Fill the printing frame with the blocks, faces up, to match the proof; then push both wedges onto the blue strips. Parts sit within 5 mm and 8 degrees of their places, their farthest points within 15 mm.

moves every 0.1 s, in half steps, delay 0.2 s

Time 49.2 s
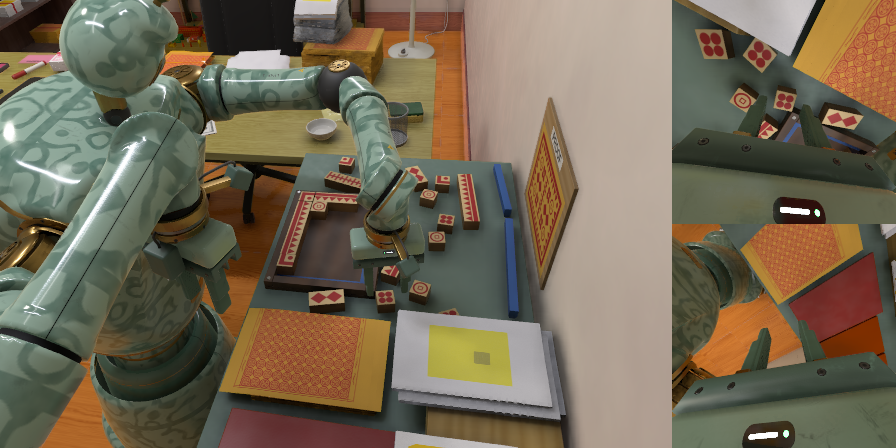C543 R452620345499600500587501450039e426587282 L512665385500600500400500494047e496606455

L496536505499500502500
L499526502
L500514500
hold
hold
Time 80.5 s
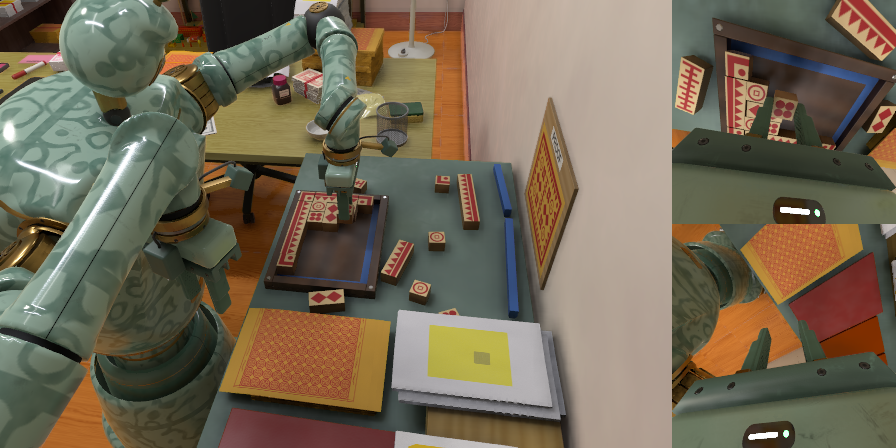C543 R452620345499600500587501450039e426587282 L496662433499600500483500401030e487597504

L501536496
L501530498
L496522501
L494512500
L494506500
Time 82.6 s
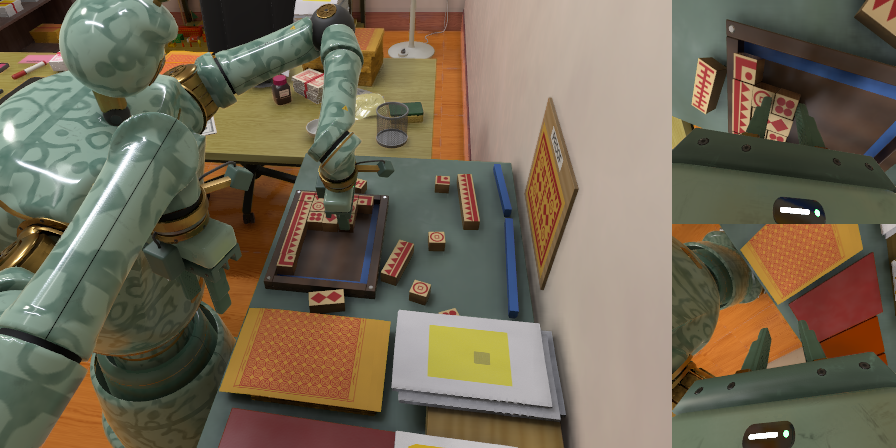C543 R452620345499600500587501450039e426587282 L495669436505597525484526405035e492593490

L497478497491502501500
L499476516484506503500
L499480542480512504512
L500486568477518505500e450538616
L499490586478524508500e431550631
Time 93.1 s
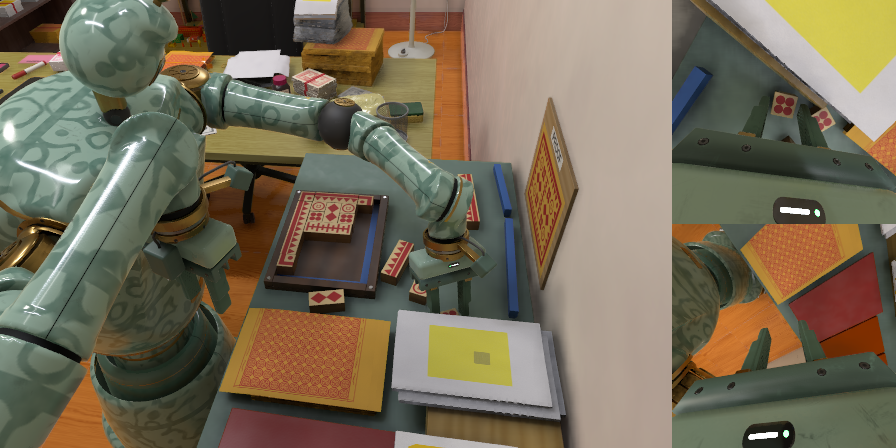C543 R452620345499600500587501450039e426587282 L538673375507596474404499472030e495623450

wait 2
L497488503
L496476511
L489460532
L482452549499504502500
L469460549501520503500
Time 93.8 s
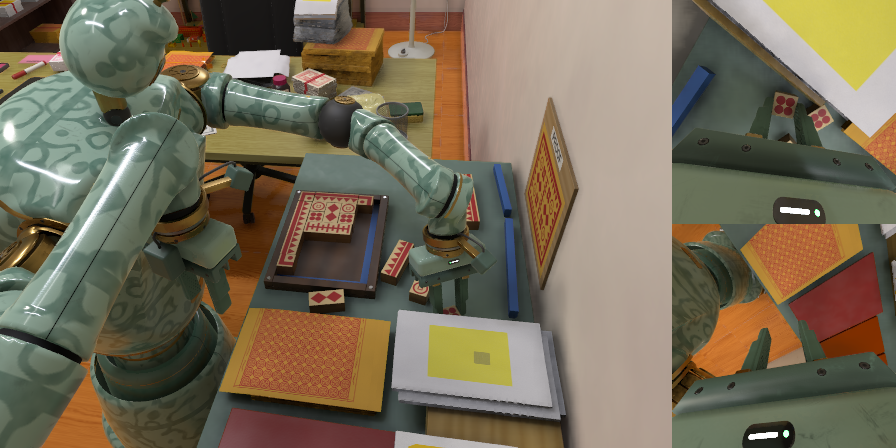C543 R452620345499600500587501450039e426587282 L537669376507596473404500472030e496621454

L453476539501540503500
L432484540501562503500
L416486548501578503500
L410486554502586501500
L409488556502586501500
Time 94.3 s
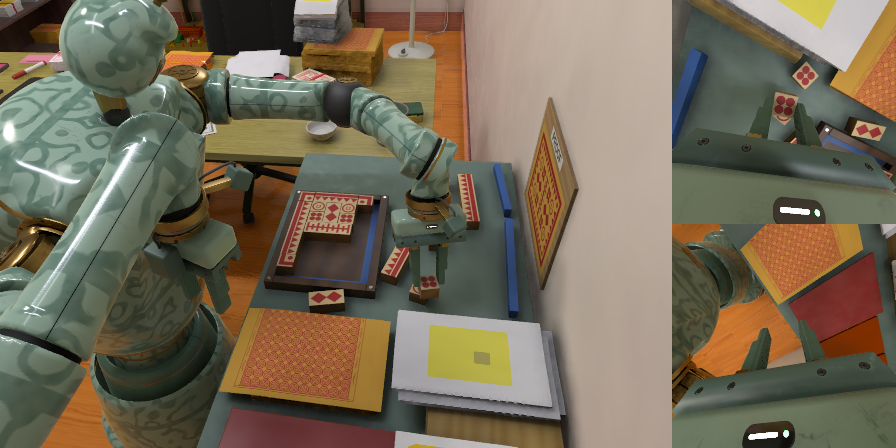C543 R452620345499600500587501450039e426587281 L525661388498596472400499506030e497620469

L411492559501586503500
L411494559501588503500
L411498559501588503500
L411502559501586503500
L413504559501586503500
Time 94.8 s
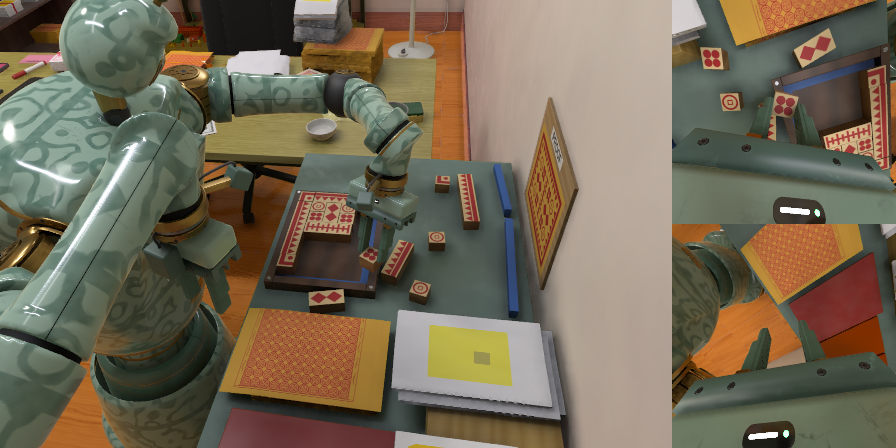C543 R452620345499600500587501450039e426587281 L502659403480596482434500575030e496622481

L416506561501586503500
L428508552501574503500
L442508542501558503500
L458506530501542503500
L473504518500528500500
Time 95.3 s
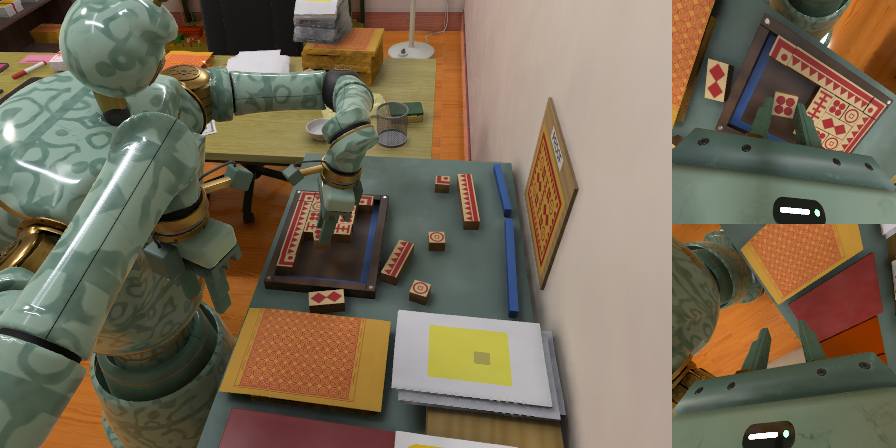C543 R452620345499600500587501450039e426587281 L482660417472596500499500600030e495624487

L487502508500514500500
hold
hold
L501516498
L503532499497500501500
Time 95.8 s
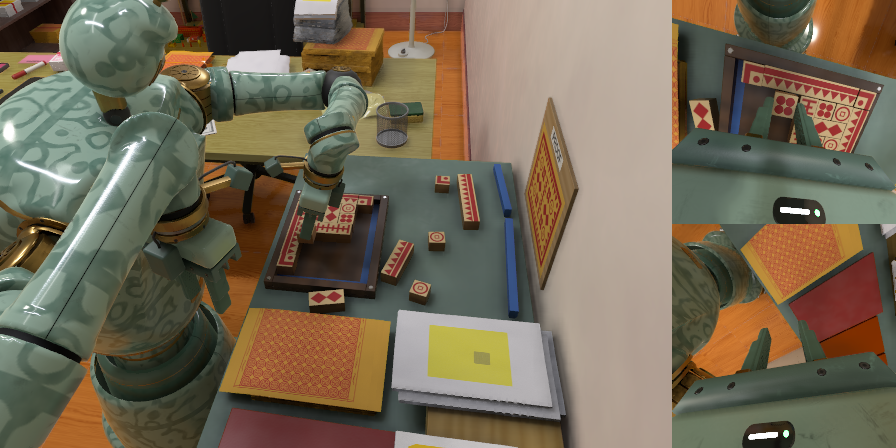C543 R452620345499600500587501450039e426587282 L477661420472596505517500599030e495624487

L501538498
L501532498e494536500
L498522499
L496512501
L496504501
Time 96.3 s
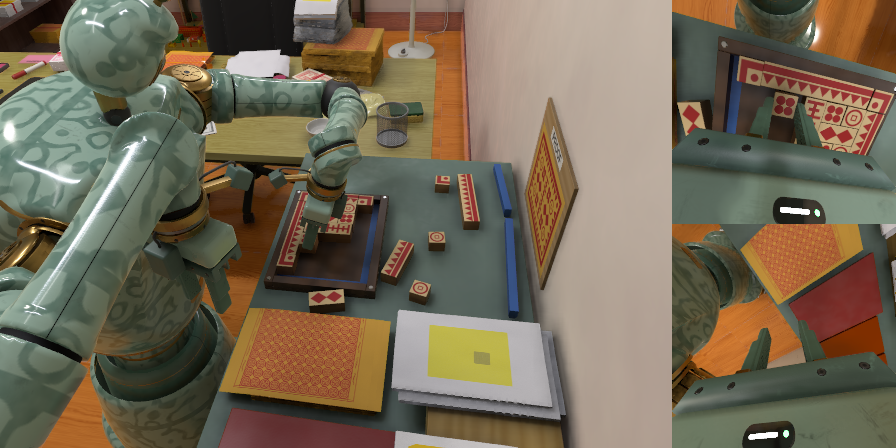C543 R452620345499600500587501450039e427587282 L478669419471596504517501599030e493632487

L496502499500502500510
L496500499500502500505
hold
hold
L499500502501500496500
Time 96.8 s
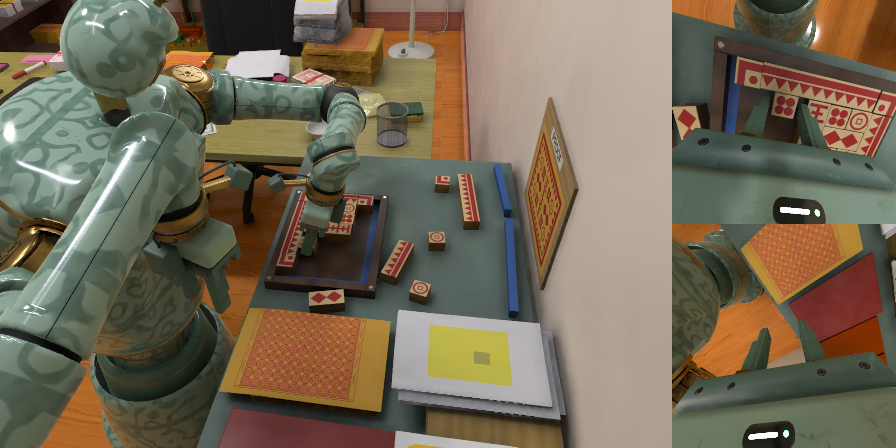C543 R452620345499600500587501450039e427587282 L477670419472596504517501598035e493633487

L499498502510502482500
L497496501522504467500
L497496501527504458500
L498496506527504458500
L502496513517502474500
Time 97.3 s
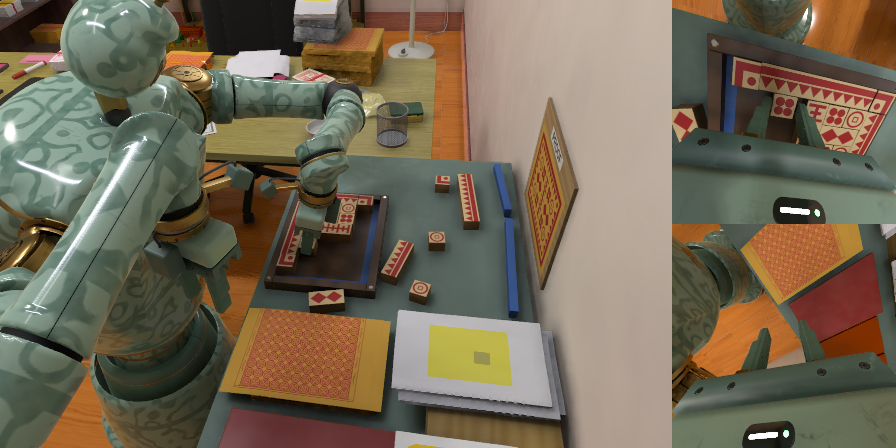C543 R452620345499600500587501450039e427587282 L477670419488598515518488598035e496624480

L502496518
L502498518
L502500513500500500500
hold
hold
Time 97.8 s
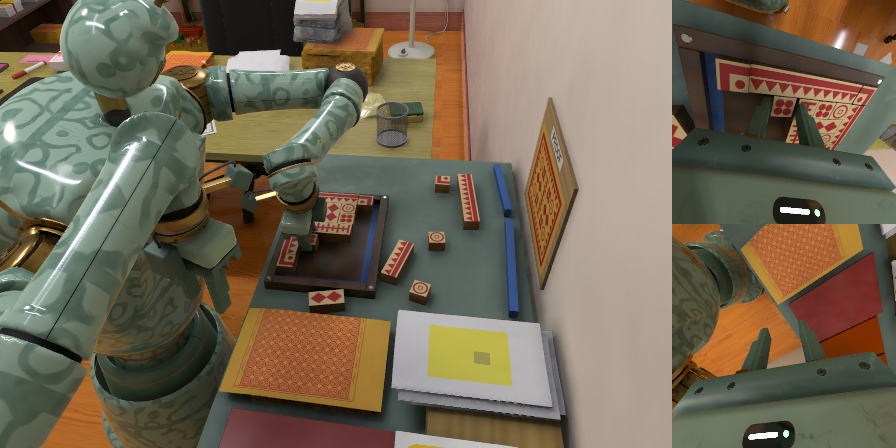C543 R452620345499600500587501450039e427587282 L477669423503597524517476596035e497618478

hold
L499486497496500501500
L501472492491502501500
L522472480485504501500e497510514
L550478464480508504512e496532513
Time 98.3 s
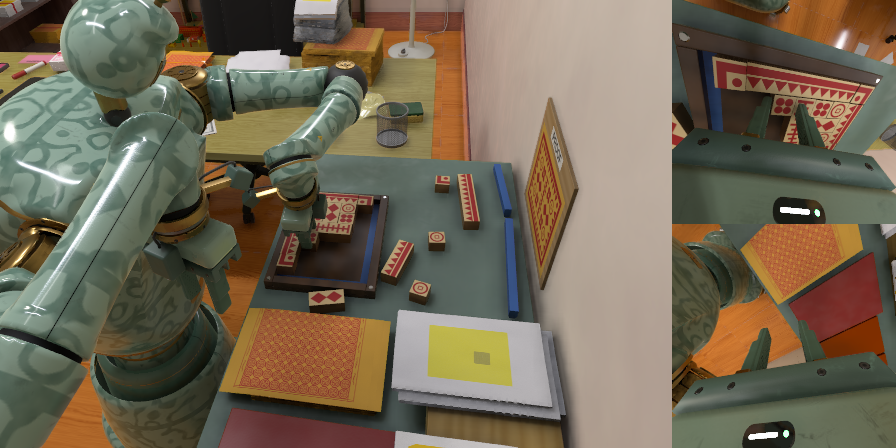C543 R452620345499600500587501450039e427587282 L477667422503598522517478596035e497617479

L577484446477512505500e496546499
L597484431477514505500e497548478
L605490426480516504500e499542460
L608494424483516501500e499528445
L609500427490516499500
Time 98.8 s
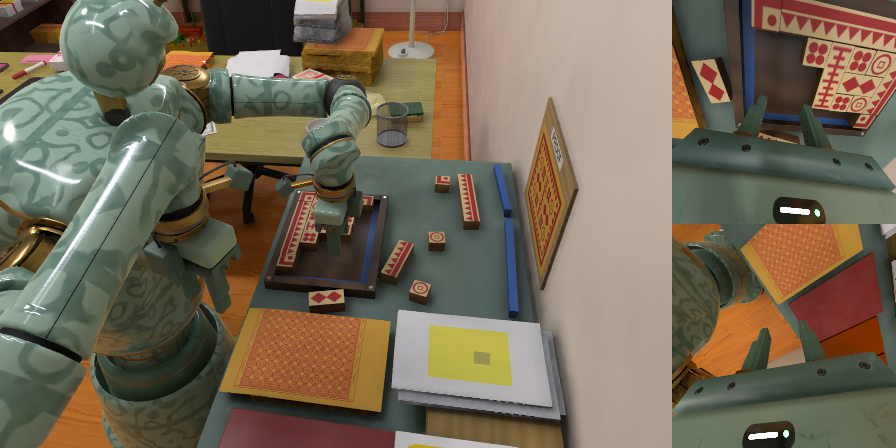C543 R452620345499600500587501450039e426587282 L498662408499600503528497596047e496626475

L608504429495516496500
L592510438497514495500
L573512453499512496500
L549510468499508496500
L530506479499504497500
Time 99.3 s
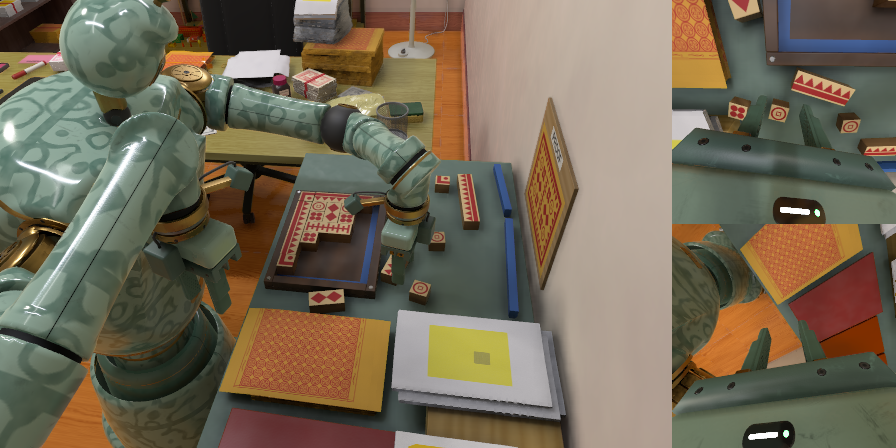C543 R452620345499600500587501450039e427587282 L523665392498600499540502592047e495630455

L516502489499502497500
hold
hold
hold
L499510504503500499500
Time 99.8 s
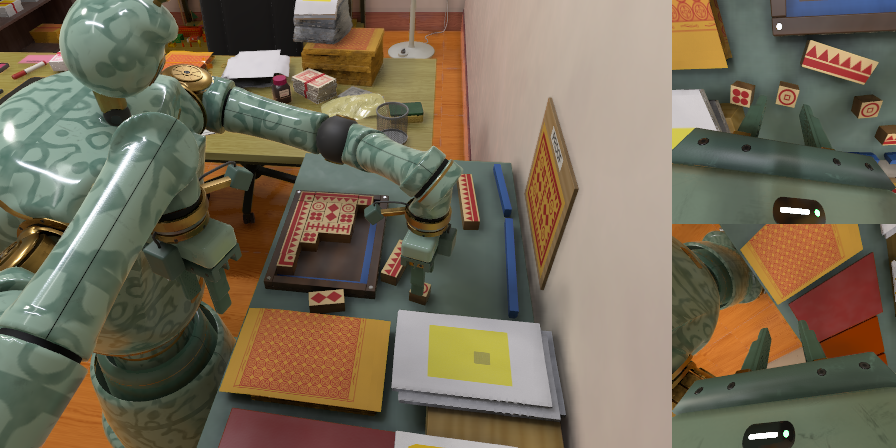C543 R452620345499600500587501450039e426587282 L528666390499600499542502591047e493631450

L497520508
L497528508
L499530504
L500524500
L500516500
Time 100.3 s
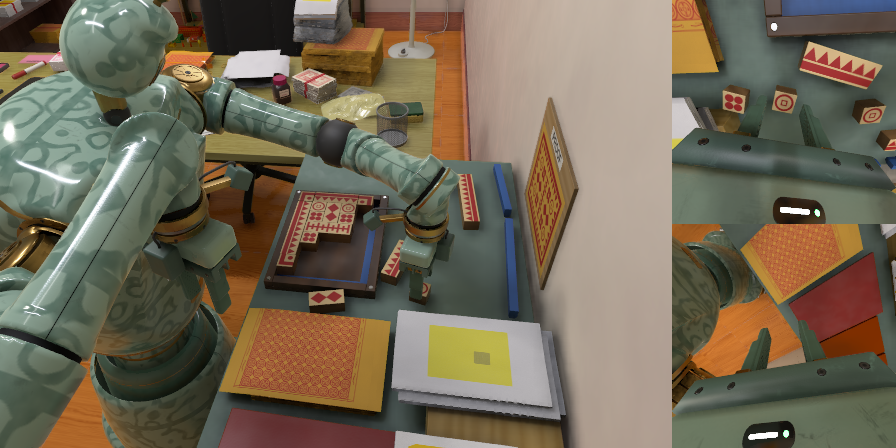C543 R452620345499600500587501450039e426587282 L528671391499600500542500591047e493634451

hold
hold
hold
L498500499501500498460
L498500499500500500460
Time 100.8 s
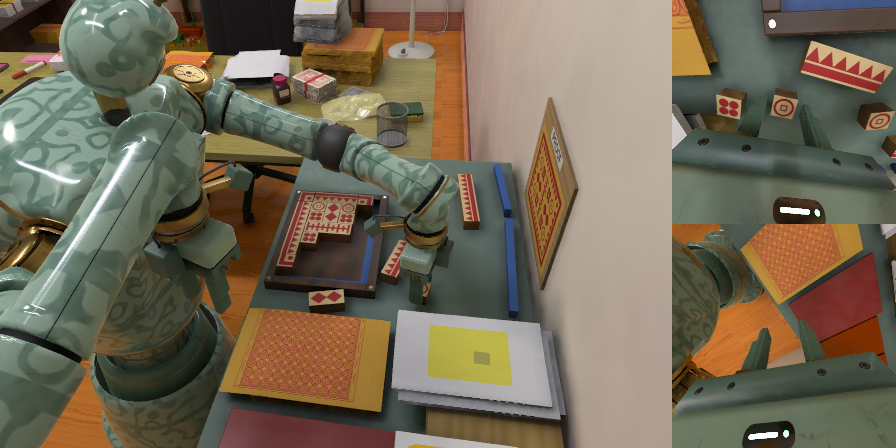C543 R452620345499600500587501450039e426587282 L528673391499600500542500591047e492636451

L498500499500500500470
hold
hold
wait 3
L499488502
L495476503500502500500
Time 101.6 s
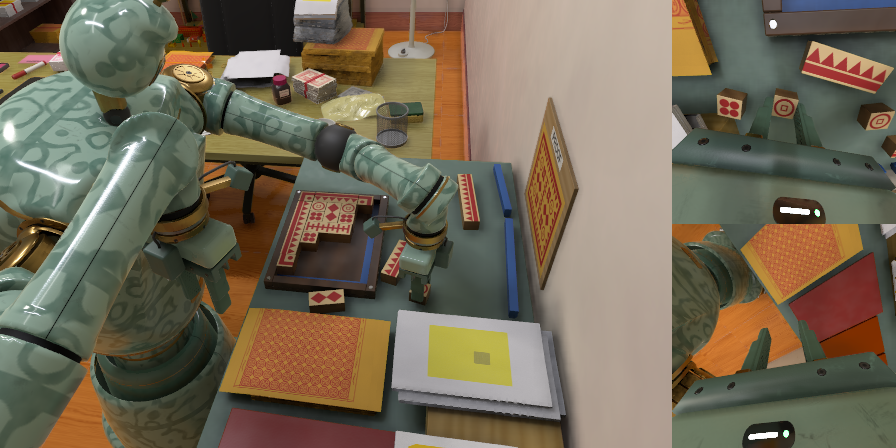C543 R452620345499600500587501450039e426587282 L528674391500600500542500591030e492636450

L482460511500512500500
L462452519500528500500
L432462534502550501500e516478560
L406480549501572503500e516476579
L390490556503582503500
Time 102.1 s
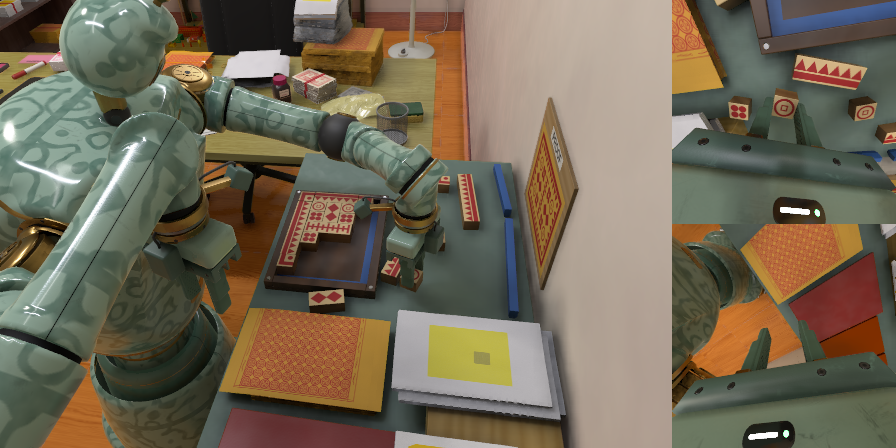C543 R452620345499600500587501450039e426587281 L520664394501600500560500580030e495631458

L388492557503584503500e504488571
L388494557503586503500e500488563
L390494556503584505500e499484554
L403496550503572505500
L423500540501558503500e499494529
